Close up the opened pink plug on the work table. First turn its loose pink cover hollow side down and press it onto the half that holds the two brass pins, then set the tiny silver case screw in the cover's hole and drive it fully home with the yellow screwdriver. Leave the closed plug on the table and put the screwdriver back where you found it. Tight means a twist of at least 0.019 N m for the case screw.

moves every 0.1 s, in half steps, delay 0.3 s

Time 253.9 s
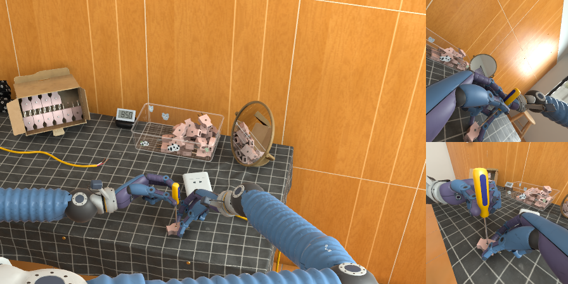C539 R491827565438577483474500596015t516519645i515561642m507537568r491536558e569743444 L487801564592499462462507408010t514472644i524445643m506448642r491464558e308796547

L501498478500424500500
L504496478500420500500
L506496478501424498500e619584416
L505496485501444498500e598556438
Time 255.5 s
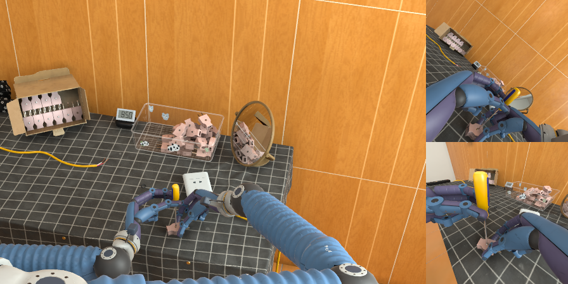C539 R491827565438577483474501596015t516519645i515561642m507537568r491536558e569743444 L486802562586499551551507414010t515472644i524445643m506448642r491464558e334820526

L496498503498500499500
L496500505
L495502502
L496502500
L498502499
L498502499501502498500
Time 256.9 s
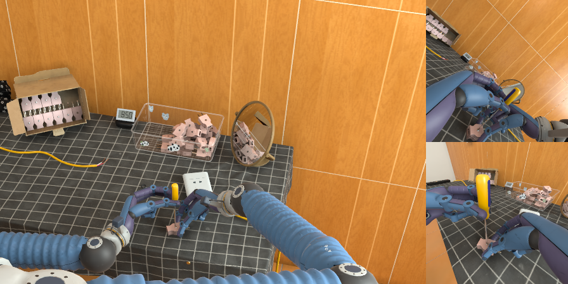C539 R491827565438577483474501596015t516519645i515561642m507537568r491536558e569743444 L486803564596498529529506404010t516472645i524445643m506448642r491464558e322814533

L498502510499542502500
L498500508499542502500
L498500508500540500500
L500500509500540500500
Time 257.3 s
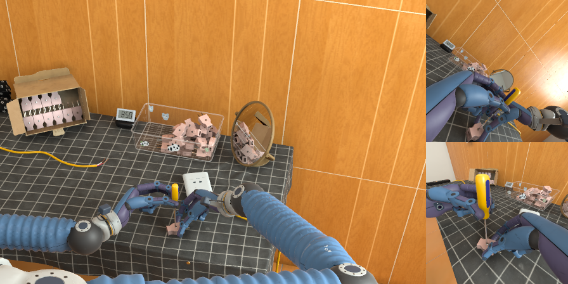C539 R491827565438577483474501596015t516519645i515561642m507537568r491536558e569743444 L486803564600498501502506400010t515472644i524445643m506448642r491464558e313805541

L500500509500540500500
L501500507500540500500
L501500507499540502500
L500502509499540502500
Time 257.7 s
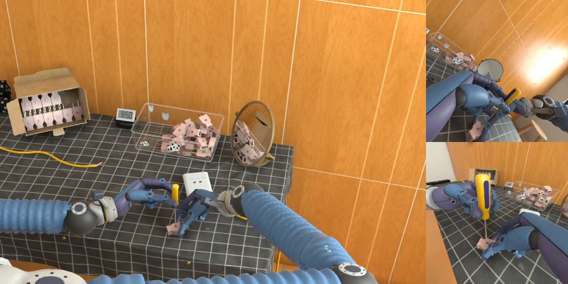C539 R491827565438577483474501596015t516519645i515561642m507537568r491536558e569743444 L486803564596498473473506404010t515472644i524445643m506448642r491464558e309801543

L500502509500540500500e559548459
L504502506500540500500
L504500506500540500500
L505500504500540500500
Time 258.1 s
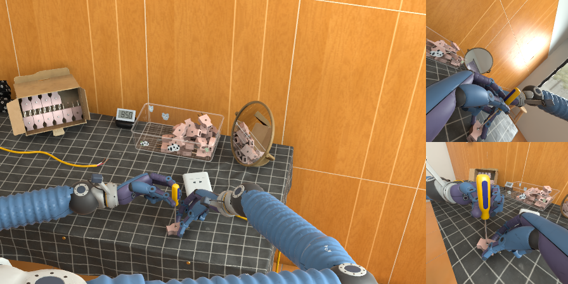C539 R491827565438577483474501596015t516519645i515561642m507537568r491536558e569743444 L486803565585499447447506416010t515472644i524445643m506448642r491464558e314812534

L505500504501540498500
L506498505500540500500
L507500503500540500500e572460529
L505498503500536500500
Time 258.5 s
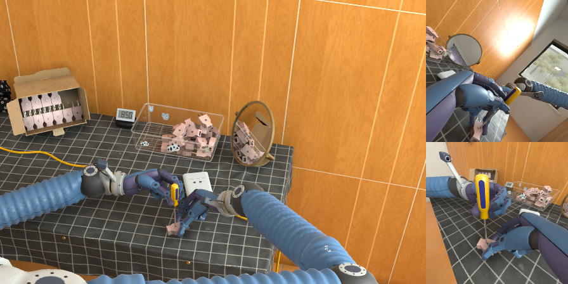C539 R491827565438577483474501596015t516519645i515561642m507537568r491536558e569743444 L486803565569499427428506431010t515472644i524445643m506448642r491464558e325814533

L502498501500524500500t501474497
hold
hold
hold
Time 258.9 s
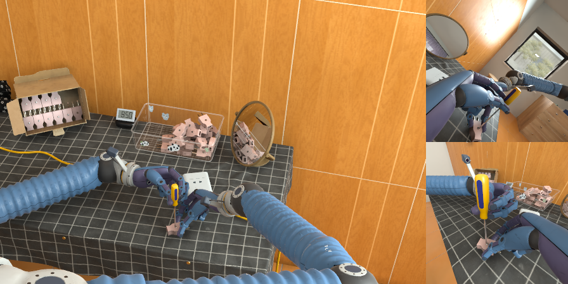C539 R491827565438577483474501596015t516519645i515561642m507537568r491536558e569743444 L487803566543498410410506457010t515472644i524445643m506448642r491464558e339807538

hold
L501496498
L501492498
L499488497
L496484498502496501500
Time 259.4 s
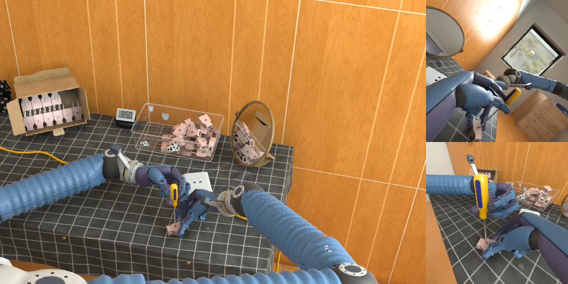C539 R491827565438577483474501596015t516519645i515561642m507537568r491536558e569743444 L487803565539498408408506461010t514472644i524446643m506448642r491464558e341806539

L494488495502472501500
L489494490502446501500
L484498488502438501500
L486494487501442498500
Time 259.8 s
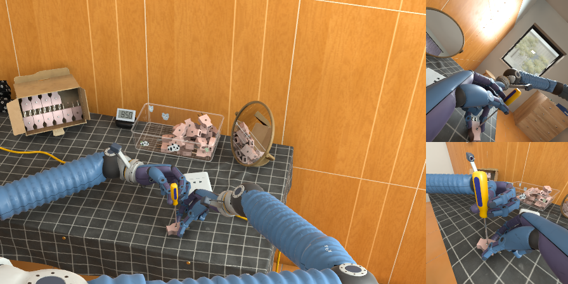C539 R491827565438577483474501596015t516519645i515561642m507537568r491536558e569743444 L487802565540498408408506460010t513472644i524446643m506448642r491464558e340805540

R498498499 L490496489501446498500
L493498488501448498500t504474498i497516493m500511494
L493492486499452497500
L493492486499456497500e459390587
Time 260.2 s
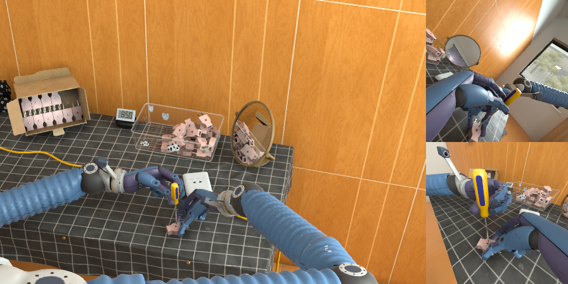C539 R491827565438577483474500596015t516519645i515561642m507537568r491536558e570743444 L487801565572500431431506428010t513472644i524446643m506448642r491464558e322814533

L491496491501458498500e484414563
L493502490500460500500e503470521
L496500489500460500500e513516491
L500496487500454500500e527558462
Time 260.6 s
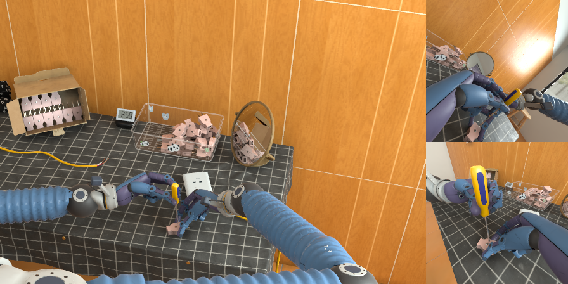C539 R491827565438577483474500596015t516519645i515561642m507537568r491536558e569743444 L487801564592499460460507409010t514472644i525446643m507448642r491464558e309800544

L501498483500438500500e551588438
L503498479500424500500t505473497e582598424
L504496478501420498500e607594418
L508496479499424497500e620582415
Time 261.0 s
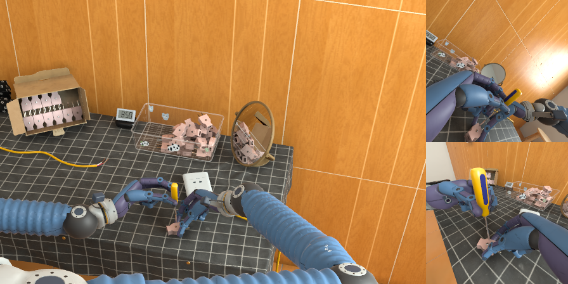C539 R491827565438577483474501596015t516519645i515561642m507537568r491536558e569743444 L486801564599499489490507401010t514472645i525446643m507448642r491464558e310800544

L505498485499446497500e594556436
hold
L499498502500492500500
hold
